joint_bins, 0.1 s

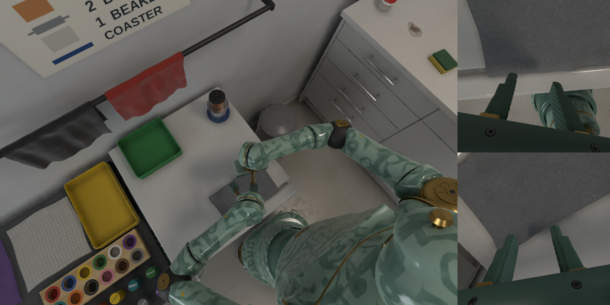R joints 66 8 -75 91 104 -125 -41, 425 13 909, 0 -1 -100, 33 94 -1, 42. L joints 54 35 -72 131 109 -133 117, 309 116 911, -1 0 -100, -32 -95 1, 43. Torso joints 353. Base. Camera 299 198 1795, 25 -18 -95, -57 -82 0

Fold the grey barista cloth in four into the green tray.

127 124 129 123 126 128 115 98 131 124 125 124 128 130 141 95 128 128 128 128
